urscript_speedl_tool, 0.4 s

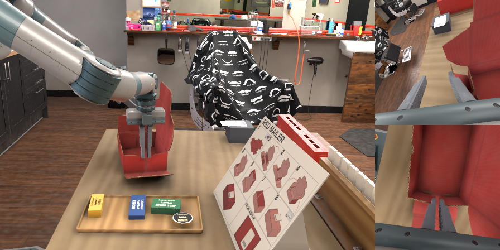R -131 518 1250, 0 100 0, 97 0 25, 9. L -185 452 1584, 65 69 33, 24 23 -94, 61. Base. Camera 594, 1 31 95, 100 -3 0

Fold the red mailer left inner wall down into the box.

speedl(in_tool([-0.002, 0.000, 0.001, 0.00, 0.00, 0.00]), a=5) # right
rq_move(231) # right
speedl(in_tool([0.026, 0.158, -0.027, -0.18, 0.00, -0.18]), a=5) # left
rq_move(132) # left
set_base([0.000, 0.000, 0.000])
